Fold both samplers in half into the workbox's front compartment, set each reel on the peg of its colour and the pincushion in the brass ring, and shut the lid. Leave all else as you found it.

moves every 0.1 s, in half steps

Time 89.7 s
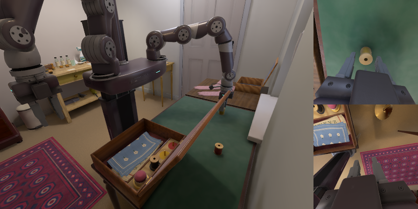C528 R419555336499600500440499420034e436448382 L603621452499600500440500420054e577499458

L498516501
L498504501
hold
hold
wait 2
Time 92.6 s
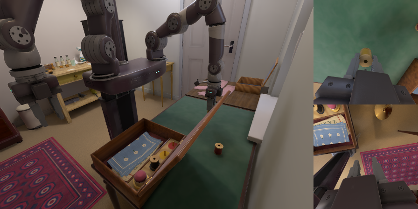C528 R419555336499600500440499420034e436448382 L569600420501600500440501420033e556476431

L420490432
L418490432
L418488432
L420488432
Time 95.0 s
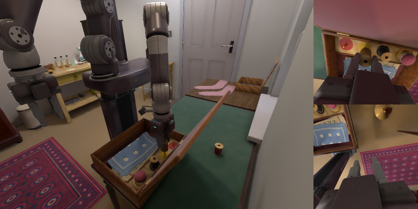C528 R418555336499600500440500420034e436448382 L502604360501600500439500421033e501489397

L503524505
L501524502
L500526502
L499528504
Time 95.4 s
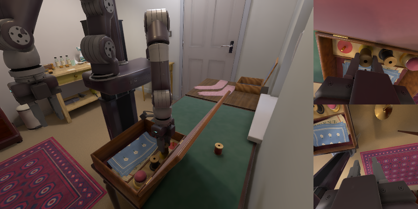C528 R418555336499600500440500420034e436448382 L502611360501600500439500420033e501494396

L500526502
L501516502
hold
hold
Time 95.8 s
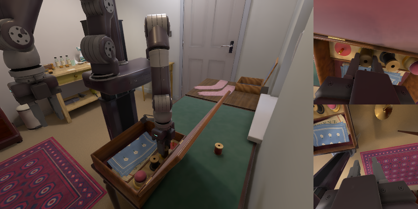C528 R418555336499600500440500420034e436448382 L503614360500600500439500421033e502497395

L500500502
hold
L500500502500500500510
hold
hold
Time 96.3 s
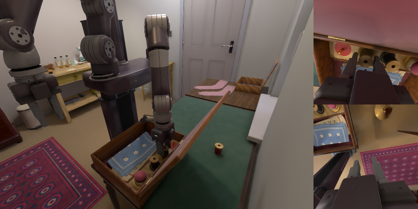C528 R418555336499600500440500420034e436448382 L502614360501600500439500420043e501498395

hold
L501484502
L501460502
L505440505498502500500
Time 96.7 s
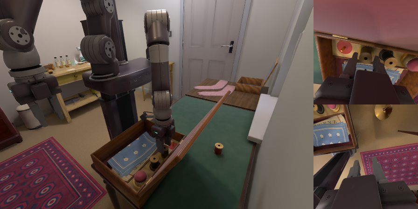C528 R418555336499600500440500420034e436448382 L503611360501600500439500420043e502494396

L514426512498506500500
L527434525498514500500
L540464539496524499500
L550488546492532498500
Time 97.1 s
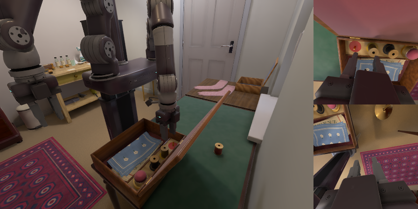C528 R418555336500600500440500420034e436448382 L509598366501600496429498430043e505481401

L557498550493534496500
L558500554493534496500
L558500554493534496500
L554500547493530496500
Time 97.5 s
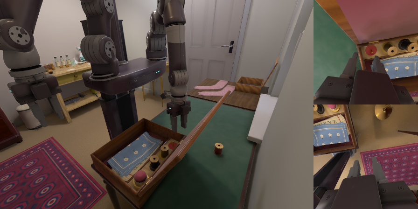C528 R418555336499600500440500420034e436448382 L522599377502599489413496451043e515476404

L546500537495526497500
L539500533497522497500
L541504533494524499500
L548506531492528500500e535518558
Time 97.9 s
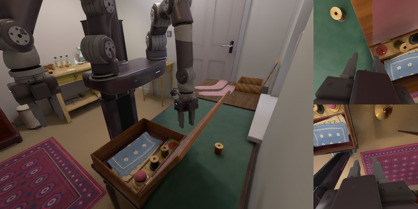C528 R418555336499600500440500420034e436448382 L531599382502599485406496466043e521476411

L559510534492536500500
L572514518492538498500
L575516499493536496500
L576518476493534496500
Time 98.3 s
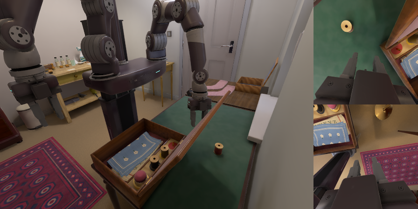C528 R418555336499600500440500420034e436448382 L547602384498598479400496493043e531482421

L578520462493534496500
L577522456491534496500
L571520456491530496500
L554514468495522497500
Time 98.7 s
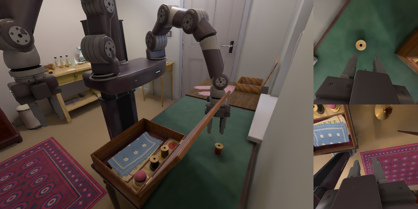C528 R418555336499600500440500420034e436448382 L563606374495596474401499517043e541493421

L534508480496514499500
L513502491
L502500499
hold
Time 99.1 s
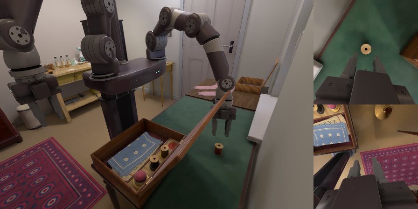C528 R418555336499600500440500420034e436448382 L566607372494596473402499521043e544497420

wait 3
L499498504
hold
hold
L497520495500500500511
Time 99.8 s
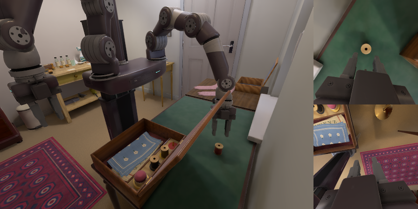C528 R418555336499600500440500420034e436448382 L566607372494596473402499521043e544497420

L495544488
L495554486
L495550486
L495542488
